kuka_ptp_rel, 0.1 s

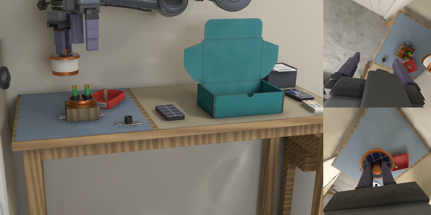R joints 24 -3 22 82 -39 -108 -110, 542 -318 190, 0 0 -100, -78 -63 0, 27. L joints 37 -16 -22 68 6 -108 21, 576 -11 265, 0 0 -100, 0 -100 0, 94. Torso joints 771. Base. Camera 927 1044 453, -45 -84 -31, -88 47 1

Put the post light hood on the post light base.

R: PTP_REL {A1 -0.97, A2 -1.39, A3 -1.84, A4 1.28, A5 -0.19, A6 -0.45, A7 1.04}
R: GRIP(1.5)
L: PTP_REL {A1 -0.06, A2 0.02, A3 -0.02, A4 0.07, A5 0.00, A6 -0.03, A7 0.00}
